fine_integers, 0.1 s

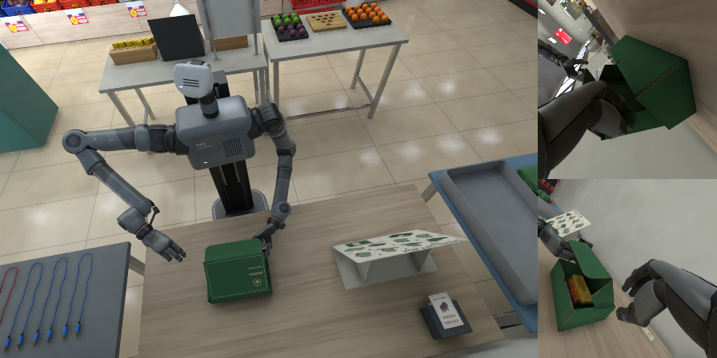R 446 -253 994, 41 33 -85, 66 54 53, 31, tips 16 23 123, 26 71 125, 6 70 124, -13 40 67. L 521 64 905, 99 -14 -1, 14 99 2, 0, tips 17 -42 122, 24 -55 124, 6 -54 123, -14 -43 56. Base. Camera 846 36 1975, -54 12 -83, 26 96 -4
44569,-25261,99430,12049,25359,7292,3125,1636,2283,12310,2570,7087,12469,560,7029,12443,-1311,4036,6674,52148,6389,90458,1292,15739,-897,0,1658,-4154,12232,2419,-5489,12449,560,-5441,12341,-1358,-4297,5619,0,0,0

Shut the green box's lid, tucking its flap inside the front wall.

44622,-25285,99388,12055,25363,7293,6173,1636,283,12510,2770,8887,12669,560,8729,12643,-1211,3936,8774,52219,6295,90213,1306,15820,-895,0,2098,-6870,10843,2220,-3397,11353,560,-4444,11877,-1347,-4301,5611,12,-1,0
